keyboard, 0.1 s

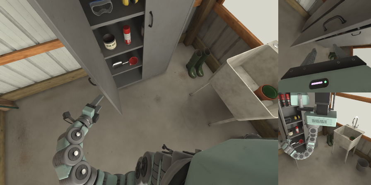R -227 642 190, 16 62 77, 30 -77 56, 68. Base. Camera 1695, 0 93 36, 100 0 0

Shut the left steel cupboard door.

> a14 r16 w7 i2 e1 l1 x40
